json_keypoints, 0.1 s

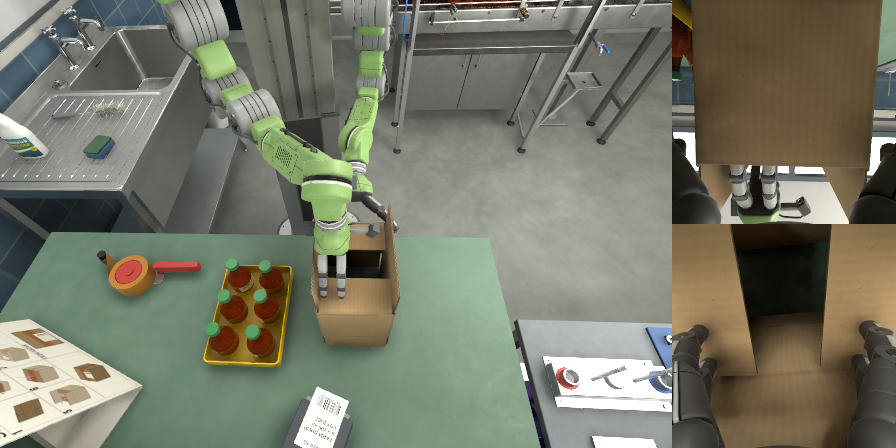R 573 41 238, 1 0 -100, 98 -20 1, 126, tips 18 -78 144, 18 78 145, -18 78 145, -18 -79 144. L 479 96 191, 91 -18 -37, 19 98 0, 126, tips 18 101 127, 18 -102 129, -18 -101 129, -18 102 129. Base. Camera 942 25 897, -58 4 -82, 13 99 -5
{"right": {"points": [571.9, 40.9, 358.2, 501.2, 56.1, 237.8, 644.2, 26.4, 238.7], "thumb": [18.4, -78.3, 144.2], "index": [18.4, 78.4, 144.7], "middle": [-18.4, 78.5, 144.6], "ring": [-18.4, -78.7, 143.6]}, "left": {"points": [369.5, 117.1, 235.8, 492.7, 167.6, 191.3, 465.1, 24.2, 191.5], "thumb": [18.4, 100.6, 127.1], "index": [18.4, -101.8, 129.0], "middle": [-18.4, -101.0, 129.5], "ring": [-18.4, 101.8, 129.0]}, "base": [0.0, 0.0, 0.000]}

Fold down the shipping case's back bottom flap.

{"right": {"points": [571.3, 41.2, 353.1, 499.9, 55.9, 233.1, 642.9, 26.3, 233.2], "thumb": [18.3, -76.7, 144.9], "index": [18.4, 75.8, 145.2], "middle": [-18.4, 74.5, 145.5], "ring": [-18.4, -78.0, 143.9]}, "left": {"points": [369.4, 116.8, 261.1, 492.5, 167.4, 216.0, 464.8, 23.9, 216.4], "thumb": [18.4, 100.2, 127.6], "index": [18.4, -102.0, 129.4], "middle": [-18.4, -102.2, 128.4], "ring": [-18.4, 101.9, 128.9]}, "base": [0.0, 0.1, 0.000]}
